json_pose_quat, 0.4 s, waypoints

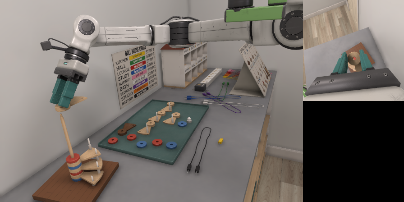R 900 312 291, 9 60 -80, 99 -15 0, 38. Base. Camera 351 672 509, 51 -77 -38, -85 -51 -10
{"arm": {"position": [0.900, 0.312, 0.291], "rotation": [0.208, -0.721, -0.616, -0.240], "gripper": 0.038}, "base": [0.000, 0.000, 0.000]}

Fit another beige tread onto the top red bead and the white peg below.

{"arm": {"position": [0.902, 0.323, 0.288], "rotation": [0.207, -0.720, -0.617, -0.242], "gripper": 0.030}}
